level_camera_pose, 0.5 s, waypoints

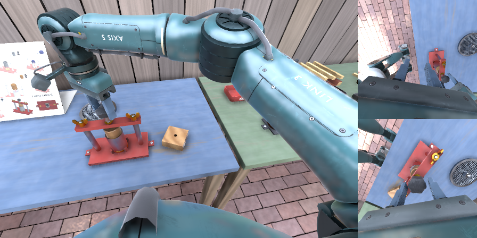R -214 292 325, 1 100 1, -86 0 51, 54. L -358 170 168, 1 100 -1, 16 1 99, 40. Base. Camera 1327, 0 71 71, 100 0 0
R447573331501600501414500551054 L410543292501600499516501599040 B500500500

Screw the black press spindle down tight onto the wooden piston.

R446573331501600501418501443054 L410542292500600500516500599040
